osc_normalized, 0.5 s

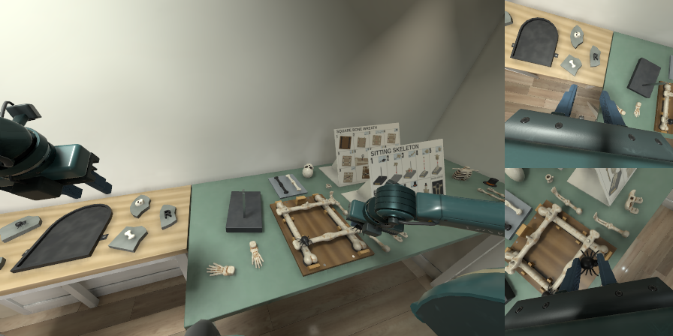R 358 -427 144, 36 -32 -87, -66 -75 0, 30. L 451 233 345, 49 1 -87, 1 -100 0, 43. Base. Camera 115 -22 570, 81 -21 -55, -25 -97 0

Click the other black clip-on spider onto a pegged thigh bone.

[0.132, -0.124, -0.101, 0.044, 0.021, -0.540, 1.00, 0.000, 0.000, 0.000, 0.000, 0.000, 0.000, 0.22, 0.000, 0.000, 0.000]
